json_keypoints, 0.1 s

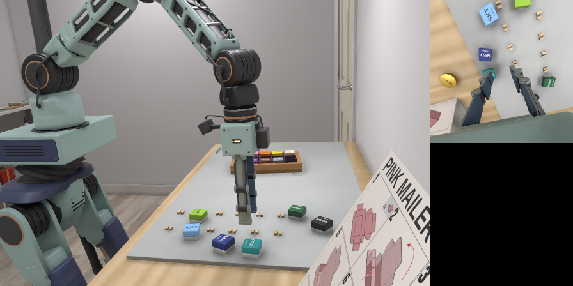R 573 -181 88, 1 0 -100, 4 100 0, 44. Base. Camera 703 -858 401, -26 94 -24, 97 25 -8
{"arm": {"points": [571.7, -180.6, 208.1, 571.9, -212.5, 88.1, 574.5, -148.5, 88.1]}, "base": [0.0, 0.0, 0.000]}

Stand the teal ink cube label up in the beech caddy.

{"arm": {"points": [575.7, -215.2, 197.6, 574.2, -248.0, 77.8, 578.2, -184.0, 77.4]}, "base": [0.0, 0.2, 0.000]}
